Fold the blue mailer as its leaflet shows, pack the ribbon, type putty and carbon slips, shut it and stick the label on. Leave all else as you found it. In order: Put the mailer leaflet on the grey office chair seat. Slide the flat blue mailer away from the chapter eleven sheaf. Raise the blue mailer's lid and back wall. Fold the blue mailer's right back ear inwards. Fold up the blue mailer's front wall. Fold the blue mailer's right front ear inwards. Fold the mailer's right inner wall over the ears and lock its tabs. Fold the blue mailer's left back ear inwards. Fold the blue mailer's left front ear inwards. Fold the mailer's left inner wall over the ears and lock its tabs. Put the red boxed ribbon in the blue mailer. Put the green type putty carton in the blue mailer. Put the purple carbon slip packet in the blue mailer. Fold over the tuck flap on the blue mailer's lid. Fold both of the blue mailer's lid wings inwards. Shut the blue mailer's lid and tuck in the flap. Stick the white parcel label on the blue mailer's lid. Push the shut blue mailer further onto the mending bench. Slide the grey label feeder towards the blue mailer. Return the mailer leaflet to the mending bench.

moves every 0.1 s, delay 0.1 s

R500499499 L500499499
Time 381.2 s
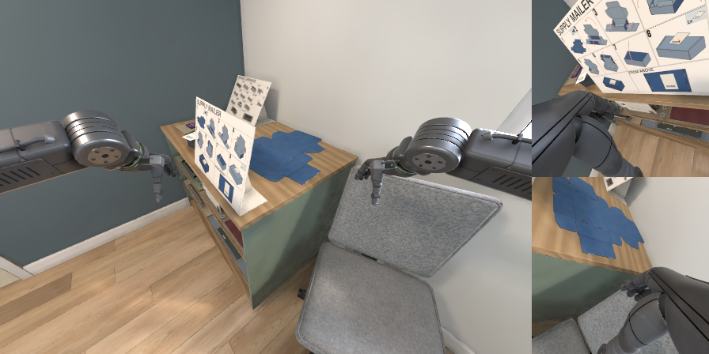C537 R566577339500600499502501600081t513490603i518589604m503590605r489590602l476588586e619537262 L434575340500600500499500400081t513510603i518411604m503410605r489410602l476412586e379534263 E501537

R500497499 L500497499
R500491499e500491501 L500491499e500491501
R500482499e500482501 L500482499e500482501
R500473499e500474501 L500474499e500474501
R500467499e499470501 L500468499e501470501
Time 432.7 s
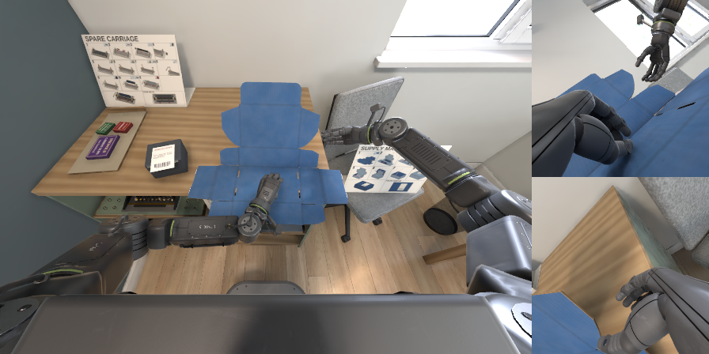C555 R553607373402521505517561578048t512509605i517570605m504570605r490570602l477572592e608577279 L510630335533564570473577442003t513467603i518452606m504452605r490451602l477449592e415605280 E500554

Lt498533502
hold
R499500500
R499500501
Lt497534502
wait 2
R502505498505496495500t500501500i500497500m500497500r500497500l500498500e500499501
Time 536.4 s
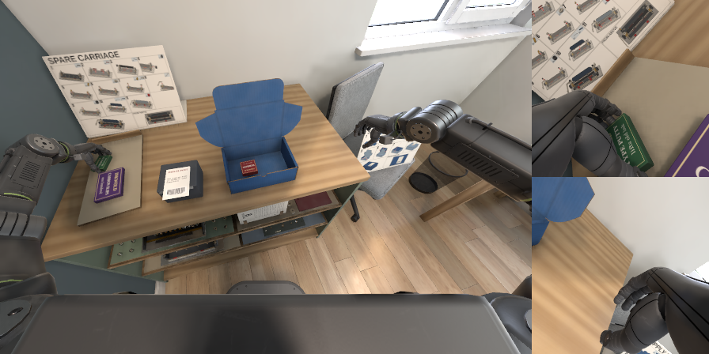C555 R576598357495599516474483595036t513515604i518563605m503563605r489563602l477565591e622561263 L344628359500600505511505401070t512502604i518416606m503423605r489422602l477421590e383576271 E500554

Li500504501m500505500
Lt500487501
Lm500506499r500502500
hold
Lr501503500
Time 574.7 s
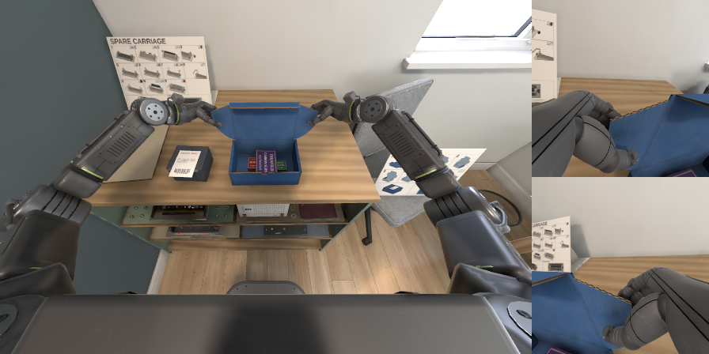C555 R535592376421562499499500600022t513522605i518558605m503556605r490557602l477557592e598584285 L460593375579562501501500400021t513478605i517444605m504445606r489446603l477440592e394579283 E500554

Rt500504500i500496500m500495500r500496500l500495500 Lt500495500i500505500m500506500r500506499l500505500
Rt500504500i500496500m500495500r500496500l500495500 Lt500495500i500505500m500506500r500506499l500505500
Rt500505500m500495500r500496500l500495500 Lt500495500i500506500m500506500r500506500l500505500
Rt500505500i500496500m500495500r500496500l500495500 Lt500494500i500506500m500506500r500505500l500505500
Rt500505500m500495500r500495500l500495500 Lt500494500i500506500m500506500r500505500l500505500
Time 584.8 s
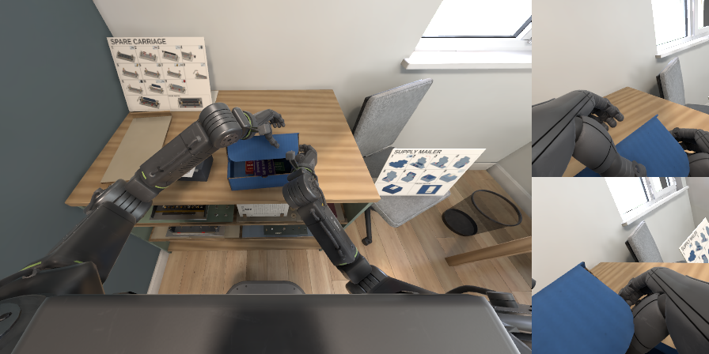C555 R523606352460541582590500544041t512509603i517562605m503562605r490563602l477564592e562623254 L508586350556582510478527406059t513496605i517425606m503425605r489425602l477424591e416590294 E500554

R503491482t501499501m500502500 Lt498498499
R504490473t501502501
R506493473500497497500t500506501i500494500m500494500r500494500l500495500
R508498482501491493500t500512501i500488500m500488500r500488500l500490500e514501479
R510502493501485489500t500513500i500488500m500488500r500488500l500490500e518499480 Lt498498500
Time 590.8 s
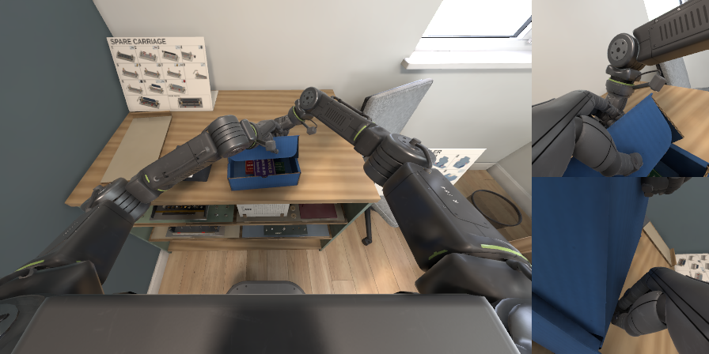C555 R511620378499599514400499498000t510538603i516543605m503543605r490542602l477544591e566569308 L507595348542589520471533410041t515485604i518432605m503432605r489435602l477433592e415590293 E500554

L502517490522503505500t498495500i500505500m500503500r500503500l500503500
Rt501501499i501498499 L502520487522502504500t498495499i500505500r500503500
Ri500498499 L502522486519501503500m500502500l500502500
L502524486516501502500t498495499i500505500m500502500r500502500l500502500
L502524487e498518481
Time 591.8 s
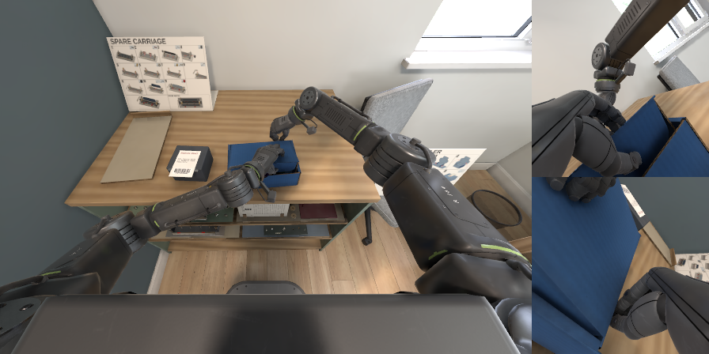C555 R511620378499599514400499498000t511535603i518541605m504543605r490542602l477544591e566569308 L508608341538580547467559426038t514484604i518434605m503434605r489438602l477437591e413602280 E500554

Lt498497500m501501500
Lt498498500i500501500r501500500
hold
Rt501503499 Lt498498500
Li500501500
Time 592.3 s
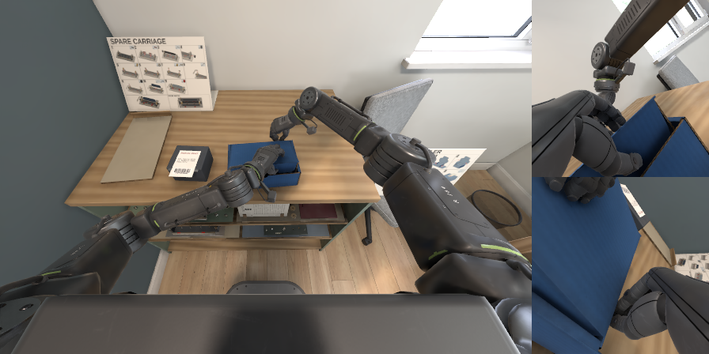C555 R511620378499599514400499498000t511535603i518541605m504543605r490542602l477544591e566569308 L508608341538580546467559426040t514486605i518434605m504434605r490437602l477437591e413602280 E500554

R500492499500503502500 Lt498497500
R500477499499508505500e514492499 Lt498494499i500502500
R500463495498513508500i501501500e526489496 Lt498493499
R500457487497516510500e535489493 Lt498494499r499500500
R500460477496517511500e542492487
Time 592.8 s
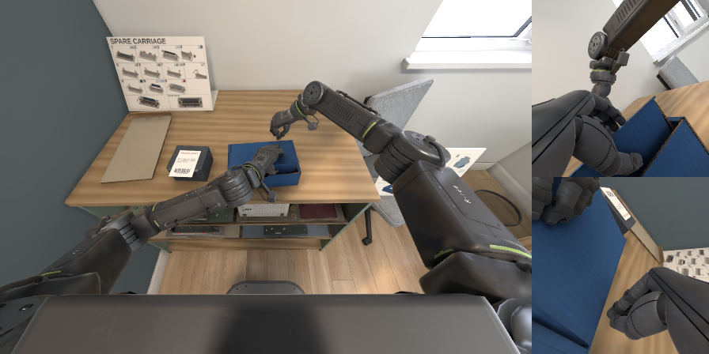C555 R511610376493599512401492511000t511535603i519541605m504543605r490542602l477544591e574566307 L508608341538580546467558426039t515486605i518433605m504433605r490437602l477437591e413602280 E500554

R500469466496517512500e546497482 Lt498496500
R500482458496517512500e547501477 Li500501500
R501497453496517511500e545506473
R501507458496514510500e536508475 Lt499498500m500501500
R500513470e522507483 Lt500500499i500501500m500501500
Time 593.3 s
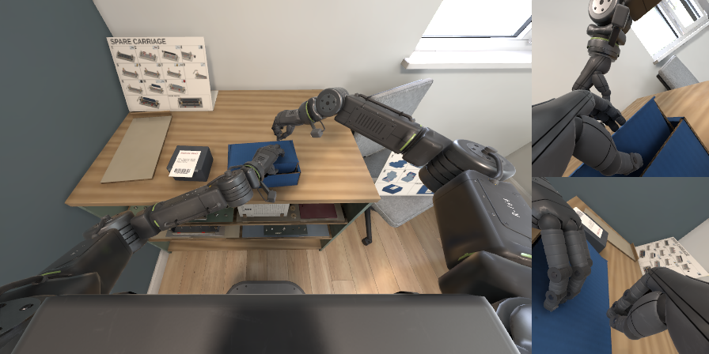C555 R510603360480597511410478537000t511535603i519540605m504543605r490542602l477544591e594566297 L508608341538580546467558426040t514486605i518433605m504433605r489437602l477437591e413602281 E500554

R500514484 L500497497t500501500i500499500m500499500r500499500l500499500
R500515492 L500490493t500501500i500498500m500498500r500498500l500498500
R500514494 L495481489t499501500i500497500m500497500r500497500l500497500
R500515494500500500500t501507498i500499500m500498499 L484471488t499501500i500497500m500497500r500497500l500496500
R499516495t504521489i498490495m500493496 L469472490501498500500t497499500i500505500m500505500r501505500l500503500
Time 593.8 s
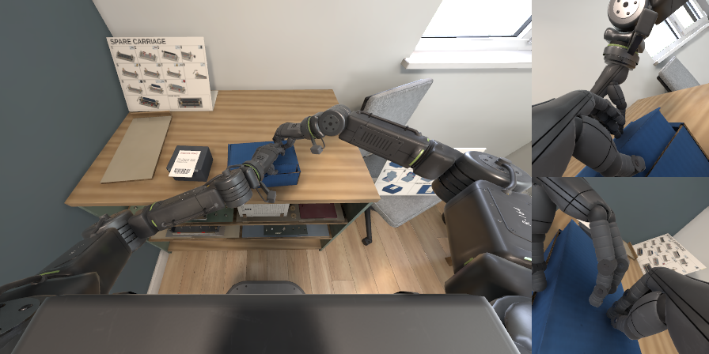C555 R510608356478597510411476539000t510537603i519541605m504544605r490542602l477544591e596569294 L506603338538580546467558426046t515489605i518430605m503431605r489434602l477434592e411601281 E500554

R499516496t507533479i497482490m500489494 L455481494504494500500i500511500m500507500r501505500e464485484
R499514497t507532477i496482489m501488493 L445492496507491500500t498496500i500503500m500502500r500501500l499500500e459488472
Rt505525481i496487492m501489494 L440500497509489501500t501481497i500506499m500503499r500501500l499500500e457489463
R505498500500498500500t506520485i498486492 L439504495509489501500t500496500i500503500m500505500r500502500l500502500e459489457
R515479502499493499500m502490495 L440507492509488501500t500497500i500504500m500505500r500503500e461487454
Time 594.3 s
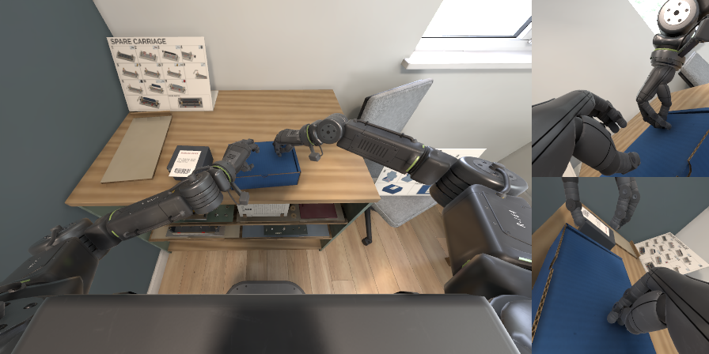C555 R511612355477597510411475539000t512551596i517535602m503543604r490542602l477544591e597571294 L484598337531576557475565428027t513478604i518440605m504438605r490439602l477437592e394595269 E500554

R529468504500489499500t506519487 L441509489509488501500t500497500i500502500m500501500
R544468506500486500500i498485491 L441511487509488501500t501480494i500510497m500504498
R545479506500488500500t506516489i499487492m502493496 L441512485509488501500t499500500i500501500m500501500
R532490504500492500500t504510495i500491494m502495498 L442514484509488501500t499506501i500498501
R515496502t503503500i500496497m502498499 L442515483509488501500e476467464
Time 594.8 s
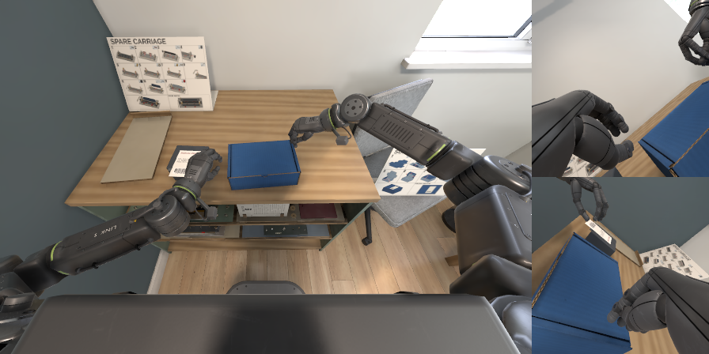C555 R525602357476597506406475524000t510552597i517535602m502540604r490542602l477544591e601568291 L457603332519567571487574434020t512475604i518444605m504441605r490440602l477439592e379586248 E500554

R504499501500499500500t502495505i502500499m502500500 L443516482509488501500
Rt500487507i503504500m501501500 L443515481509488501500i500499500
Rt498487506i501504500 L443514481509488501500
L452512483508490501500
L470507489
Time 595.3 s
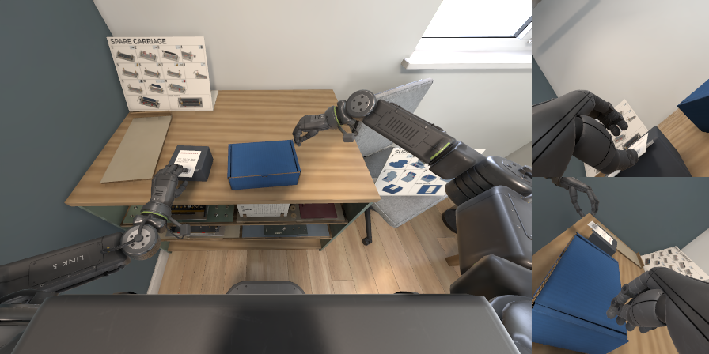C555 R526602358476597506406475523000t513549601i520539602m503542605r490542602l477544591e601568291 L433608325506558582497582442026t512480604i518441606m504441605r490441602l477439592e372571239 E500554

hold
hold
Rt497490503i501501501
hold
Ri501501501 L500501499501500500500
Rt496491504 L499510505504500500500
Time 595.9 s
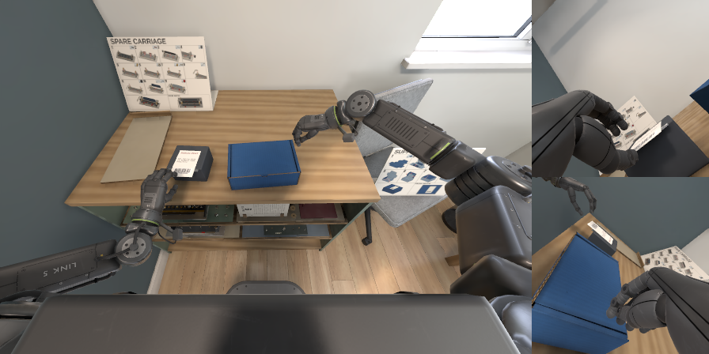C555 R526602358476597506406476524000t513548601i520539602m503542605r490542602l477544591e601568291 L430609324504556583498583444026t512480604i518441606m504441605r490441602l477439592e371569238 E500554

L498519511507501500500
Ri501501500 L498518516507501500500
Rt496489503i501503501 L500511518
L501504519
Rt496490503i501502501 L502501518
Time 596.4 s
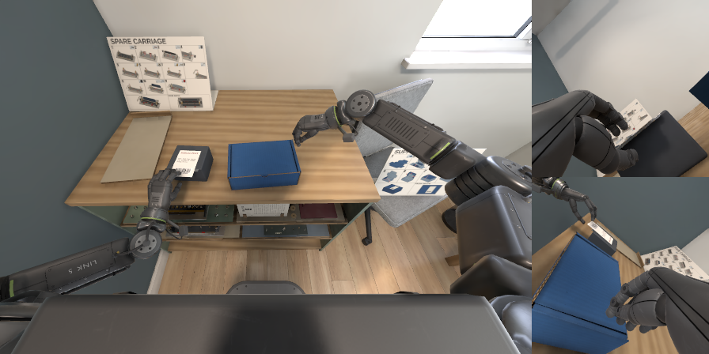C555 R526602358476597506406476524000t513547602i521540603m503542605r490542602l477544591e601568291 L429615331505550587497587450026t512480604i518441606m504441605r490441602l477439592e375579238 E500554

Rm500500501 L501499513
Rt496493502i501500500m500499500
Rt495491503i501502501m499500500
Rt495490503m500501500 Lt500498500i500503500m500502500r500502500l500502500
Lt500495500i500506500m500505500r500505500l500505500
Lm500505500r500505500l500505500
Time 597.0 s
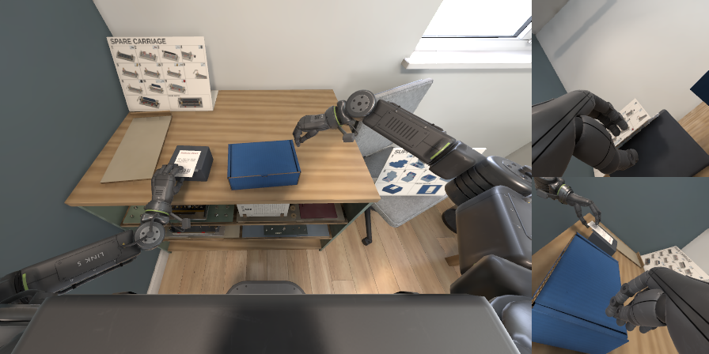C555 R526602358476597506406476524000t512545603i522541603m503541605r490542602l477544591e601568291 L429615334504550587497587450024t512479604i518443606m504442605r490442602l477440592e376581239 E500554

Lt500495500i500506500m500505500r500505500l500505500
Lt500496500i500506500m500505500r500505500l500505500
Lt500496500i500506500m500505500r500505500l500505500
Lt500496500i500506500m500505500r500505500l500505500
Lt500495500i500507500m500505500r500505500l500505500
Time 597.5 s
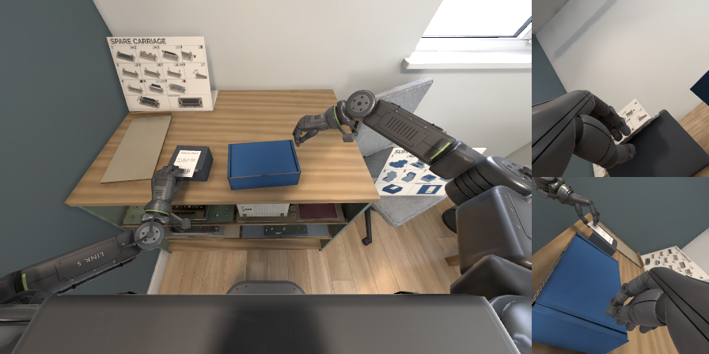C555 R526602358476597506406476524000t513545603i522541603m503541605r490542602l477544591e601568291 L429615334504550587497587450008t512472605i518452606m504450605r490450602l477448592e376581239 E500554

Lt500495500i500501499m500505500r500505500l500505500
Lt500495500m500506500r500506500l500505500
Lt500495500m500501500l500504500
Lt501496498i500505499m500502498r500505499l500505500
Lt501490496i499508498m500504497r500503499l500504500
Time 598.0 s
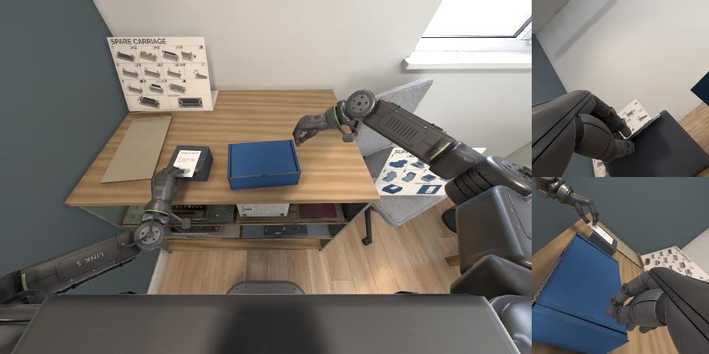C555 R526602358476597506406475524000t513545603i522541603m503541605r490542602l477544591e601568291 L429615334504550587497587451003t512468605i518453605m503453607r489456603l477456592e376581239 E500554

Lt502485494i499510497m500506497r501504498
Lt502484494r501504498
Lt502486495
Li500509497
hold
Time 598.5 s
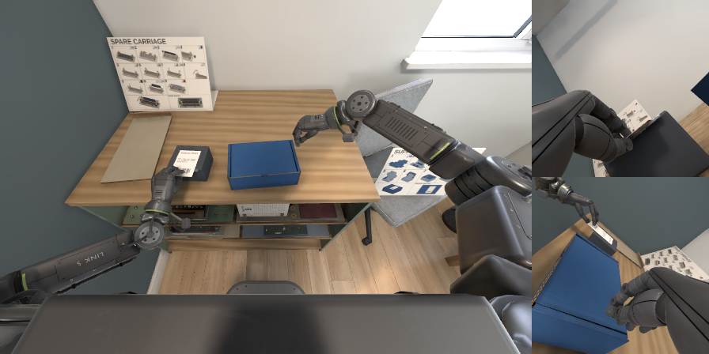C555 R526602358476597506406475524000t513545603i522541603m503541605r490542602l477544591e601568291 L429614334504549587497587451000t512466604i518455606m503454606r489456603l477459592e376581239 E500554

R500499499
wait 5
L500498498i498510496
L500495496
L500492495
L500490493
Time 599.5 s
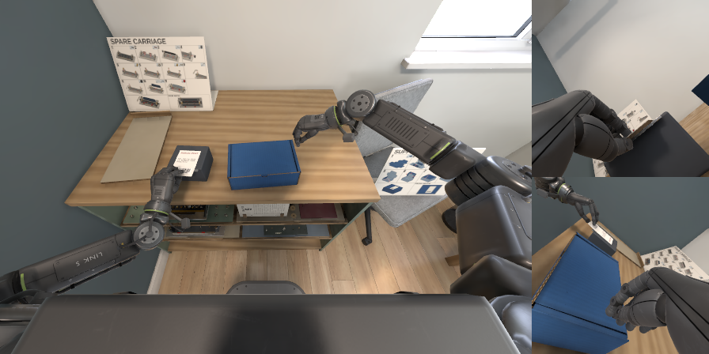C555 R526602358476597506406476524000t513545603i522541603m503541605r490542602l477544591e601568291 L429613334504549587497587451000t513465604i517456606m503455605r489456603l477459592e375580239 E500554

L500488492
L500486491
L500478491501500500500
L500469489502500500500
L500462486t501489495i500510496m500503499l500501500
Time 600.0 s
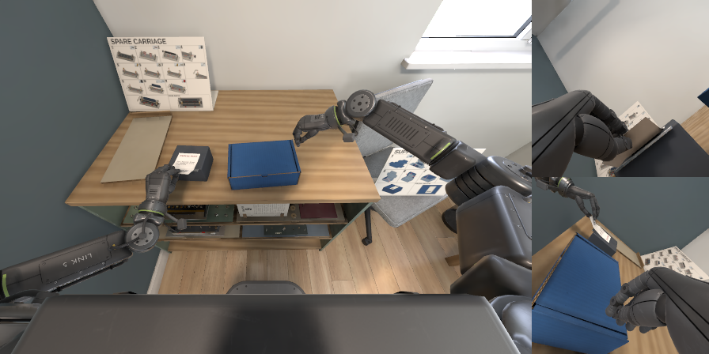C555 R526602358476597506406476524000t513545603i522541603m503541605r490542602l477544591e601568291 L429607331504549587497587451000t512465604i517456605m503456605r490460601l477459592e373572239 E500554

Rt496491502 L503461487503500500500
Rm499501501 L520468496502499500500
Rt496492502 L538477509501497500500e515546509
Rt496496502i501500500m499500500 L553484517500497499500e529576517
Rm500501500 L559487521500497500500e542583527
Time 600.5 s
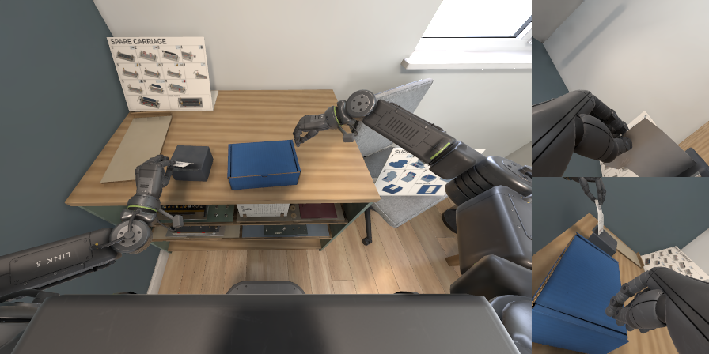C555 R526602358476597506406476524000t512544603i522541603m503540605r490542602l477544591e601568291 L437594330502548588499588452000t512465604i518457605m503455605r490460601l477460592e375578242 E500554

Rt497495502 L562489521500497500500e552578535
Rt496491503i500502501m500502501 L563490521500497500500e559567541
L563491521499498500500e564556544
L563493521499498500500e571550539
Ri500501500 L563495521499498500500e578544531
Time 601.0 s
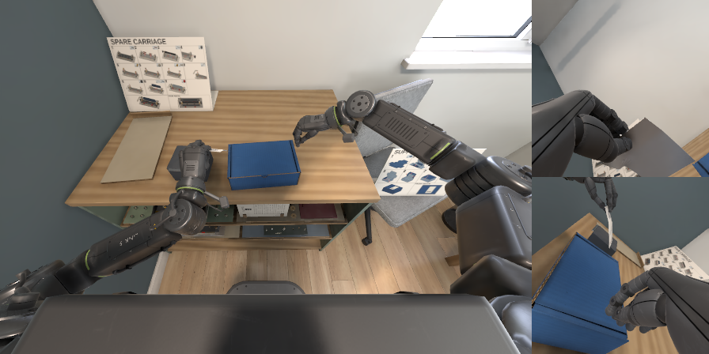C555 R526602358476597506406476524000t512544603i522542604m503541605r490542602l477544591e601568291 L462590339498548588501588452000t512465604i518457605m503455605r490460601l477460592e400607258 E500554

L563497520499497500500e584539522
L563500520500497500500e581528520
L562503520500497500500e574516521
Rm500501500 L559510520499497500500e565507520
L553515518499497500500e555501516
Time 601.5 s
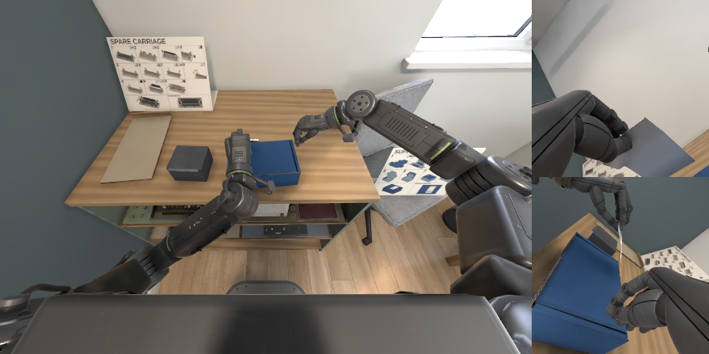C555 R526602357476597506406475524000t512544603i522542603m503541605r490542602l477544591e601568291 L488589349493549587504587451000t512465604i518457605m503455605r490460601l477460592e432618267 E500554

L537513512
Rt496493502
Ri499500500
Lt500489496i498510496m501503499
Rt496492502 L500500499
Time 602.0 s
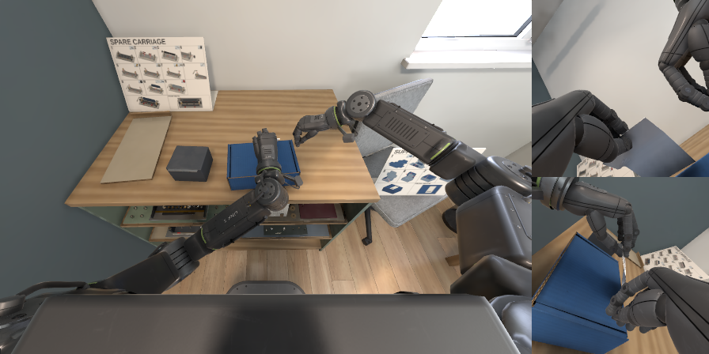C555 R526602357476597506406475524000t512544603i521542603m503540604r490542602l477544591e601568291 L500594353491550586505587450000t512465604i518457605m503455605r490460601l477460592e442618269 E500554

hold
hold
Ri501500500
hold
hold
hold
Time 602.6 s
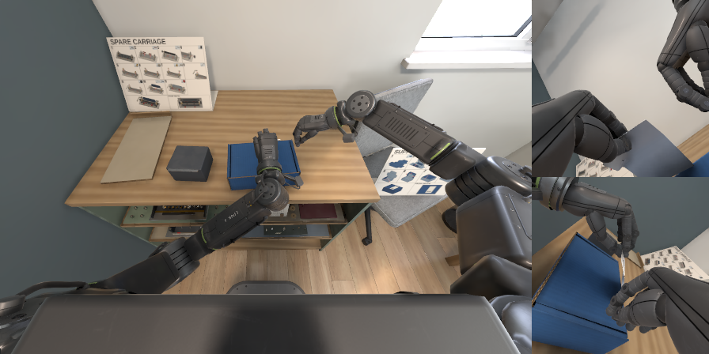C555 R526602357476597506406475524000t512543603i522542603m503540604r490542602l477544591e601568291 L500594353491550586505587450000t511465604i516458605m504455606r490460601l477460592e442618269 E500554

hold
hold
hold
hold
hold
hold
Ri499500500
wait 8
Ri501500500
hold
Rm500502501
hold
hold
hold
Ri499500500
hold
Lt502489496m500502499
hold
Rt495492502
hold
hold
hold
hold
hold
Ri501500500
hold
hold
hold
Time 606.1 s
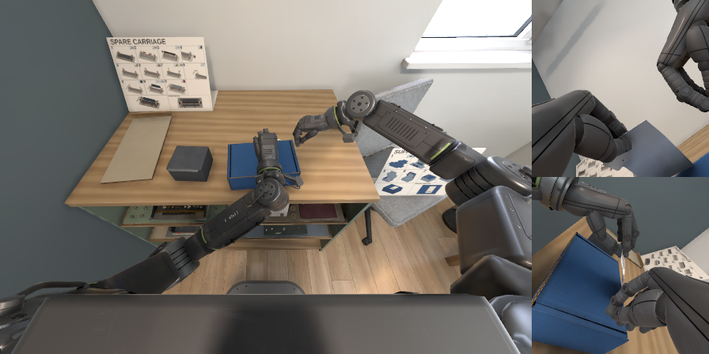C555 R526602357476597506406475524000t512543604i521542603m503540605r490542602l477544591e601568291 L500594353491550586505587450000t511465604i516458605m503455606r490460601l477460592e442618269 E500554

hold
Ri499501500
Rt496492502
hold
Rt496493501
Ri500499500
hold
Rt496497500i500498499m499501500
Rt496496501m499502501r500501500l500501501 L499499496
Rt496488503i501505501m499508502r499508501l499507501 L499499490
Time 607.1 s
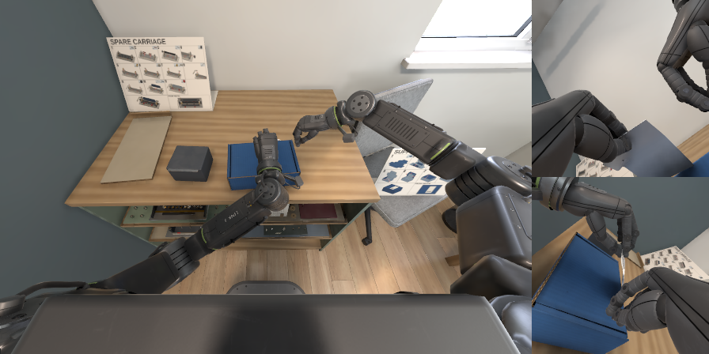C555 R526602357476597506406475524000t512543602i522541603m502540604r490542602l477544592e601568291 L500594353491550586505587450000t511465604i516458605m503455606r490460601l477460592e442618269 E500554

Rt496477503i501515502m499516502r499515501l500511501 L500502486
Rt496475502i501519500m499517501r500517500l500514500 L500508487
Rt499481501i499515500m500513500r501511499 L500514490
Rt501491500m501508500r501506499l501507499 L500516490
R494500500500499499500t502496500i498503501r500503500l500505499 L500517489
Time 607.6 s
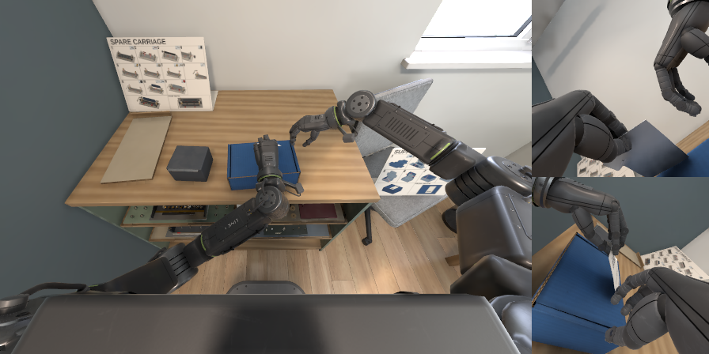C555 R526602357476597506406475524030t509518605i522561604m502559606r490560602l477560592e601568291 L501597348491550586505587450000t511465604i516458605m503455606r490460601l477460592e441620265 E500554

R482501503499497496500m501502500 L500517488
R470503506499495494500t502500499i498500500 L500517488
R462503508499494492500i498500500 L499517489
R459504508499493492500 L499517490
R459503508499493492500t501500500e460491526 L500517490
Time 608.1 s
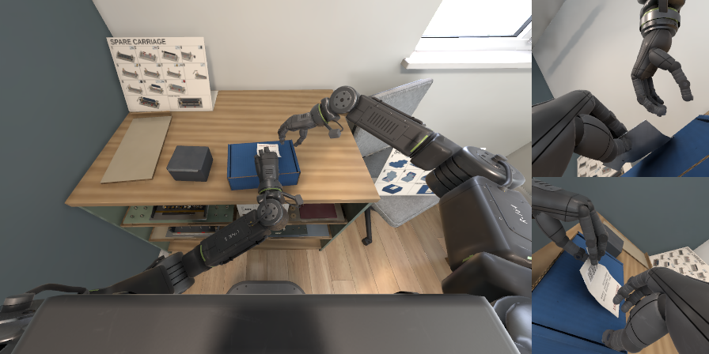C555 R515604360484599503403484517032t511517604i519562605m503561606r489562602l477563591e590567299 L501605343491550586505587450000t511465604i516458605m503455606r490460601l477460592e440622260 E500554

R460503508500493492500 L501515491
R460503508500494492500i499499500 L500510495
R465506507500495493500t501501500i499499501 Le497499502
R477513504
R489518502500498498500
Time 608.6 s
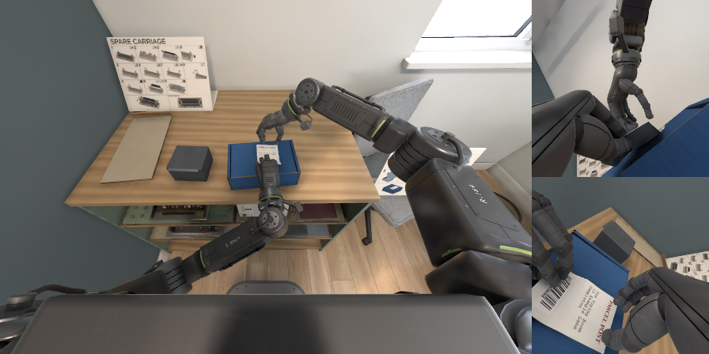C555 R500607364494600500401494509031t512517604i518561605m503561606r489562602l477563591e574564307 L501609341491550586505587450000t511466604i516458605m503455605r490459601l477460592e439622259 E500554

R497519500
R500515499
hold
Rm501500500
R500505499
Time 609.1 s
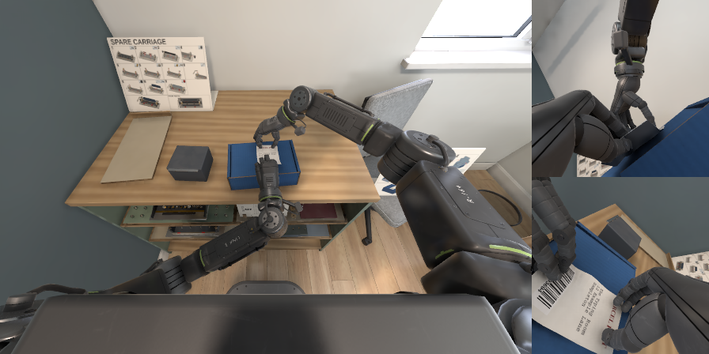C555 R499611364495600501400495508030t512518604i518561606m503561606r489562602l477563591e572567308 L501609342491550586505587450000t511466604i516458605m503456605r490459601l477460592e439622260 E500554

Rm501500499
hold
hold
Rt501499501
hold
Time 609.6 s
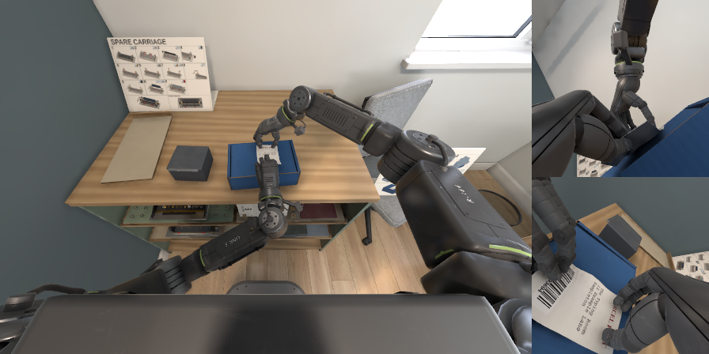C555 R499611364495600501400495508030t512518604i518561606m504561605r489562602l477563591e572567308 L501609342491550586505587450000t511466604i516458605m503456605r490459601l477460592e439622260 E500554

hold
hold
Lt502493498i501506498m500501500
Lt500499500i500501500m500501500
Lt500501500i500499500m500499500r500499500l500499500
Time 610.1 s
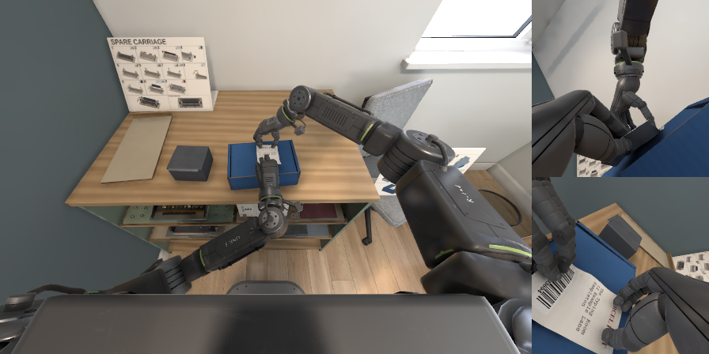C555 R499611364495600501400495508030t512518605i518561606m504561605r489562602l477563591e572567308 L501609342491550586505587450000t512466604i516457606m503455606r490459601l477460592e439622260 E500554

Lt500501500i500498500m500498500r500498500l500498500
Lt500502500i499495501m500497500r500497500l500497500
Rt501498501 Lt500502499i499495500m500497500r500497500l500497500
Rt501498501 Lt500507500i499490500m500493500r500492500l499490501
Rt502498500 Lt501508500i501489501r500491501l499487500
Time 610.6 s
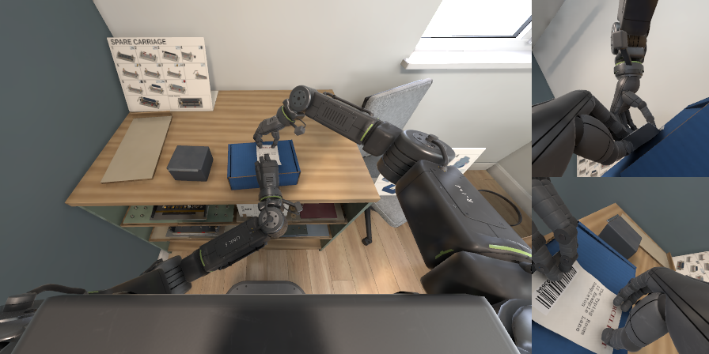C555 R499611364495600501400495508030t512518605i518561606m504561605r489562602l477563591e572566308 L501609342491550586505587450005t511470604i515455606m503451606r490455601l477455592e439622260 E500554

Lt501508500i502490500m500496500l500490500
Lt502505500i502497499
Rm499500501 L500499494
L502498480r500499500e502505483
L503498467e504509470
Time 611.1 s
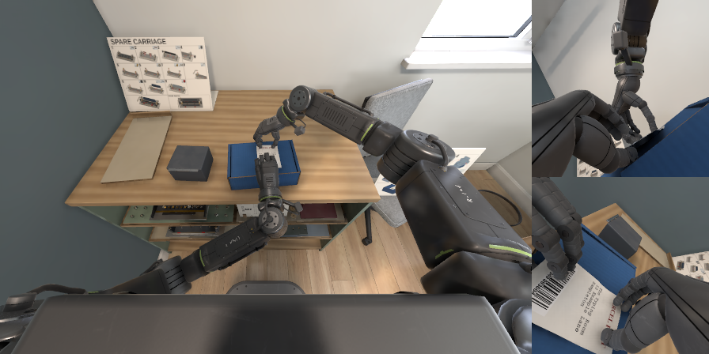C555 R499611364495600500400495508031t516518604i518561606m503561605r489562602l477563591e572566308 L501609340491550586505587451018t514478604i517448605m503447606r490447602l477445592e439623258 E500554

Rt497498501 L504498458t499500500e505509464
L504500458499500499500t498496500i500502500m500503500r500502500l500503500e505508463
Rt495497501 L503507465496500499500t499495500e504505468
L502517477493500499500r500502500
Rt495496501 L501524490491500499500
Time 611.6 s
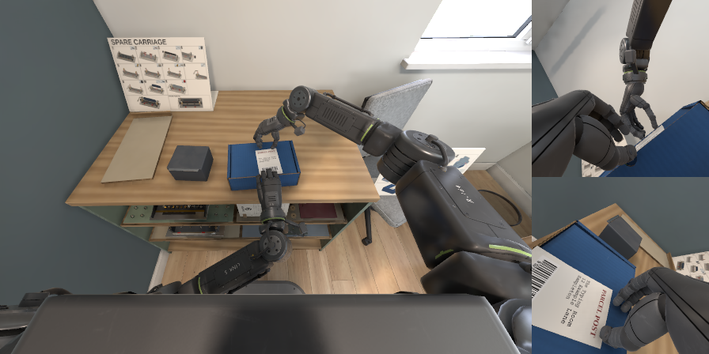C554 R499611364495600500400495508030t515519604i518561606m503561606r489562602l477563591e572567308 L503611325492553584505585447011t513473604i517449605m503450606r490449602l477448592e440626244 E500554

L500526502490500499500t501490497i500505498m500503498
Rt494496500 L498522513490500499500t499500500i500499500m500500499
R501505497t493496500 L498517519491500499500t500493498i500503499m500502499
R502505488 L498509517t501488495i500506498m500503499
R503505480t493496500 L498503512t502483493i500509497m500505498
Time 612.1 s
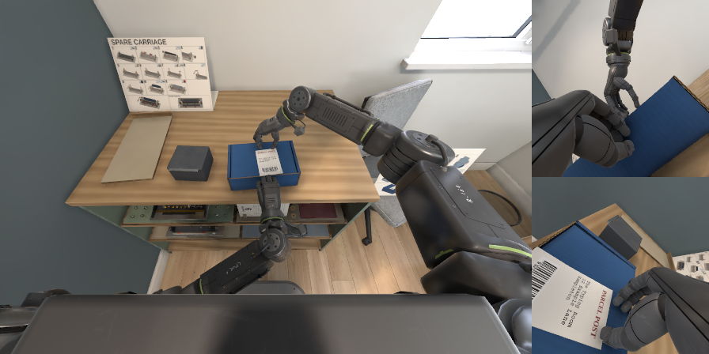C555 R499611363495600500400495508029t512519604i518561606m503561606r489562602l477563591e573567308 L503620329493564577506577437000t513464602i517454604m503453604r490449602l477448592e442626244 E500554

R503505473t496495500 Lt501489495i500506498m500503499
R504505471t502494501 Lt499510504i500496502m500493503
R504505470t505494502e523501490 Lm500490504
R503505470t508496502 Lm500489504
R503505470t510497502 L500500502m500488505
